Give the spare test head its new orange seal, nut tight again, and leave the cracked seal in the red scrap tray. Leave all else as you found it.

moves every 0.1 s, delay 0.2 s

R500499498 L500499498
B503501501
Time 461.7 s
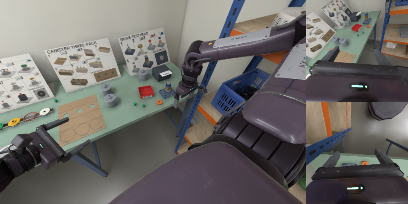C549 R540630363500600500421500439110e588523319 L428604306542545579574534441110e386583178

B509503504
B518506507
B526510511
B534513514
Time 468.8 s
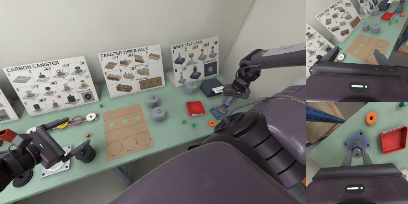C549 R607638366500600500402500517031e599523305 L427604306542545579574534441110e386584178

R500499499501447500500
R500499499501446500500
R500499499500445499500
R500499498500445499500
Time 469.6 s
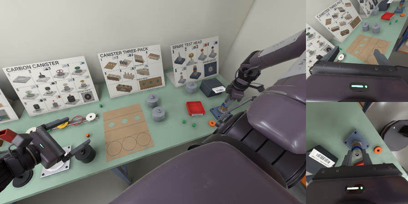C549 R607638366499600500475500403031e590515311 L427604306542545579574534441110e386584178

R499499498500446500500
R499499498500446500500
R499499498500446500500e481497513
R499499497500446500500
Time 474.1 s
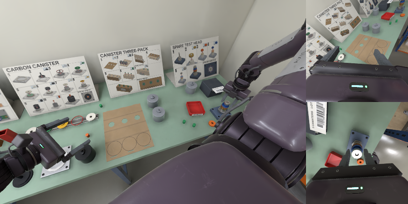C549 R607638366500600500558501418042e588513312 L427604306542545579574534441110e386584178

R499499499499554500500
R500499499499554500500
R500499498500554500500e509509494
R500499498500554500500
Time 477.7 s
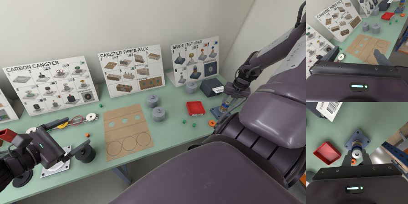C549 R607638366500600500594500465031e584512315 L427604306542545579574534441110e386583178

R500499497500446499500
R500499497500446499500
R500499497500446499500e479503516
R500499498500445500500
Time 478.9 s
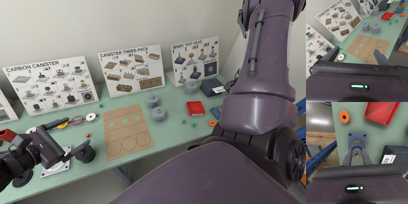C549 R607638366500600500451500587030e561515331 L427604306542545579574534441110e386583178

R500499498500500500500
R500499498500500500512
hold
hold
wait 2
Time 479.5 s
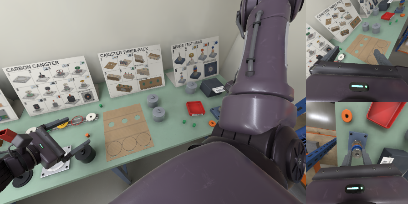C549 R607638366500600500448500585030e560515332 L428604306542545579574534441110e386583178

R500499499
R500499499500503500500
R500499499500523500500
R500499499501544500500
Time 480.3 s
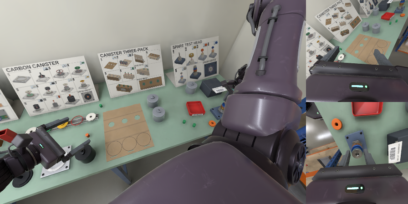C549 R607638366500600500501500600042e565513328 L428604306542545579574534441110e386583178

R499499499500554500500
R500499499500554500500
R500499499500554500500
R500499499500554500500
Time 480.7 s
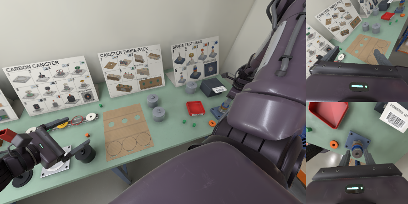C549 R607638366500600500575500566042e573510323 L427604306542545579574534441110e386583178

R500499499500554500500
R500498498500554500500e514503491
R500499498500554500500
R500499499500554499500
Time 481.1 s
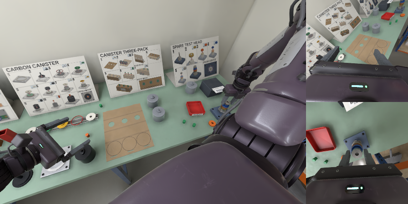C549 R607638366499600500599501489042e581511317 L427604306542545579574534441110e386583178

R500499499500554499500
R500499498500554500500
R500499498500554500500
R500499499500554500500
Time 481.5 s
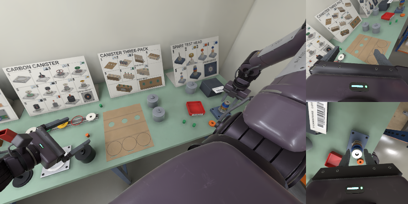C549 R607638366500600500558500419042e588513312 L427604306542545579574534441110e386583178

R500499499500554500500
R500499499500554500500
R500499498500554500500
R500499498500554500500e508509495
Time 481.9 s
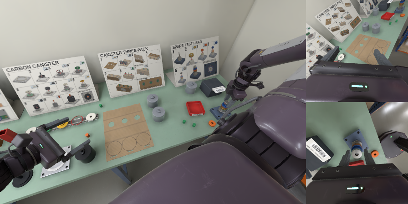C549 R607638366500600500478500402042e594517308 L427604306542545579574534441110e386583178

R499499498500554500500
R500499498500554500500
R500499499500554500500
R500499499500550501500
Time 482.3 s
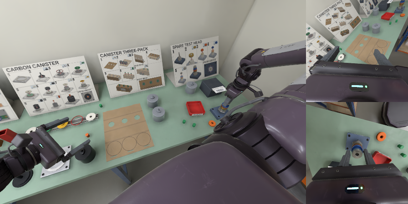C549 R607638366500600500413500451042e599522304 L427604306542545579574534441110e386583178

R500499498500531500500
R500499498500511500500
hold
hold
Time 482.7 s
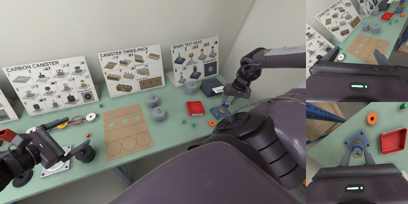C549 R607638366500600500401500517042e602526302 L427604306542545579574534441110e386583178

R499499499500499500460
R500499499500499500460
R500499498500500500460
hold
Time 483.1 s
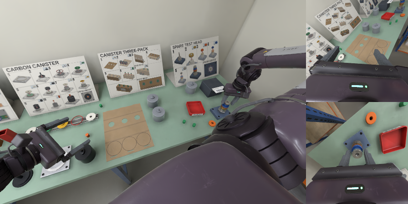C549 R607638366500600500402500518042e602526302 L427604306542545579574534441110e386583178

hold
R500499499501500500464
hold
hold
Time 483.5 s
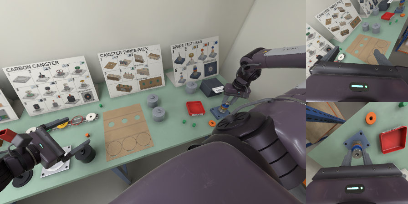C549 R607638366500600500402500518031e602526302 L427604306542545579574534441110e386583178

R500499499500496500500
R500499499500477500500
R500499499500456500500
R500499499500447500500
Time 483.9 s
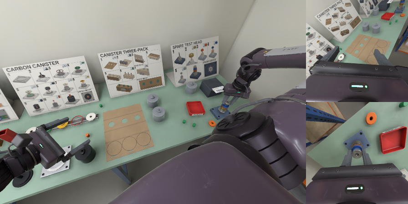C549 R607638366500600500401500516031e602526302 L427604306542545579574534441110e386583178

R500499499501446500500
R500499499501446500500
R500499499500446499500
R500499498500445499500e487488510
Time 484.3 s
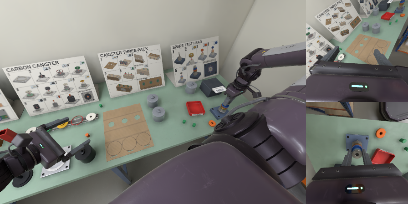C549 R607638366500600500417500445031e599522305 L427604306542545579574534441110e386584178

R499499498500445500500
R499499498500446500500
R499499498501446500500
R499499498501446500500
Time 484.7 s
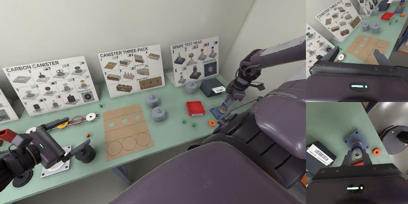C549 R607638366500600500486500401031e593517308 L427604306542545579574534441110e386584178

R499499498500446500500
R499499498500446500500e482492512
R499499497501445500500
R499499497500445500500
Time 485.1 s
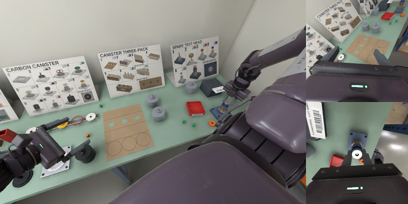C549 R607638366500600500564500423031e588513312 L427604306542545579574534441110e386583178

R500499497500446500500
R500499497500446500500
R500499497500446500500
R500499497500446500500
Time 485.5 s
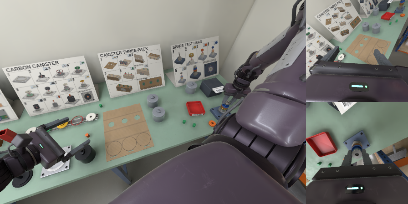C549 R607637366500600500600500496031e580510317 L427604306542545579574534441110e386583178

R500499497500446500500e479502515
R500499497500446499500
R501499497500446499500
R501499497500446500500
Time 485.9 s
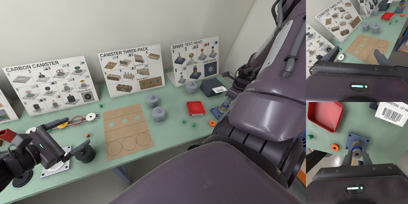C549 R606637366499600501570500572031e572510323 L427604306542545579574534441110e386583178

R501499498500446499500
R501499498500446499500
R501499498500450500500
R501499498500469500500
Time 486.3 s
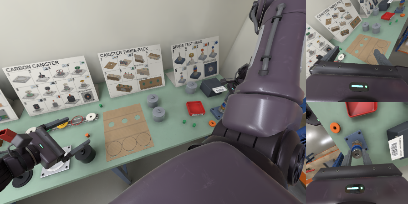C549 R607637366500600500494500600031e564512328 L427604306542545579574534441110e386583178

R501499498500489500500
hold
hold
R501499498500501500511
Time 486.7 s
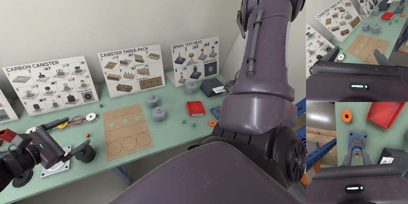C549 R607637365500600500447500585031e560515331 L428604306542545579574534441110e386583178

hold
hold
hold
hold
hold
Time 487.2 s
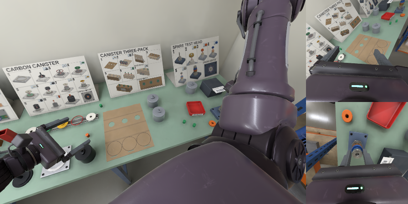C549 R607637365500600500448500585042e561515331 L428604306542545579574534441110e386583178

R499499500501504500500
R499498499500523499500
R499499498500543500500
R500499499501552500500
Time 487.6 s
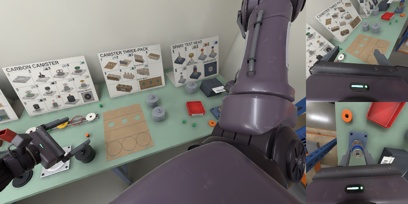C549 R607637366500600500450500587042e561515331 L427604306542545579574534441110e386583178

R501499498500554500500e515494490
R500499498500555500500
R499499499500554500500
R499498499500554500500
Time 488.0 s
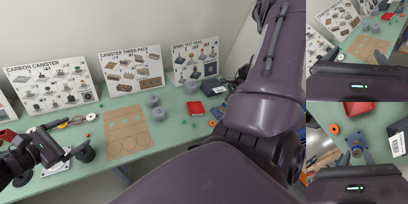C549 R607637365500600500522500598042e567512327 L428604306542545579574534441110e386583178

R500498499500554500500
R500499499500554500500
R500499498500554500500
R500499499500554500500
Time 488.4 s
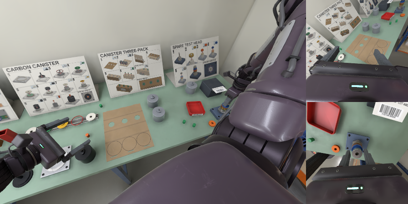C549 R607637366500600500587500549042e575510321 L427604306542545579574534441110e386583178

R500499499500554500500e514504491
R500499499500554500500
R500499498500554499500
R500499498500554499500
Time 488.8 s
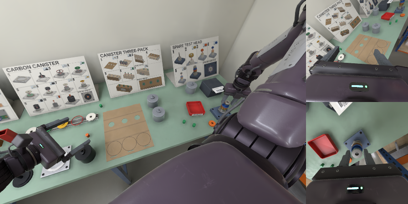C549 R607637366499600500595501468042e583511316 L427604306542545579574534441110e386584178

R500499498500554500500
R500499499500554500500
R500499499500554500500
R500499499500554500500
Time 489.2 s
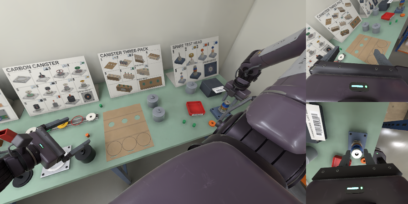C549 R607637366500600500540500408042e590514310 L427604306542545579574534441110e386583178

R500499499500554500500
R500499498500554500500e509509495
R500499498500554500500
R499499498500554500500
